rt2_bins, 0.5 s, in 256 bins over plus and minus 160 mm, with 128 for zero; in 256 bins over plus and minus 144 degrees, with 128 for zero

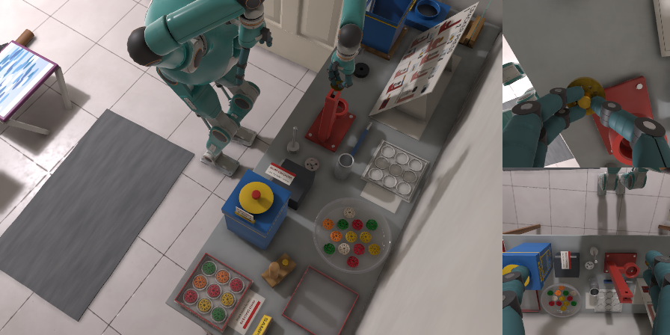R 336 -283 448, 0 0 -100, 0 100 0, 126, tips 0 -75 146, 12 74 147, -12 74 147. L 511 8 102, -1 0 -100, 89 -46 -1, 5, tips 0 13 145, 12 -11 146, -12 -7 146. Base. Camera 730 -982 1440, -22 38 -90, 88 47 -2

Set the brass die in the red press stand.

0 128 128 128 128 128 128 0 128 128 128 128 128 128 128 128 128 150 77 162 128 128 144 255 128 128 128 128 128 128 128 128 128 128 128 128
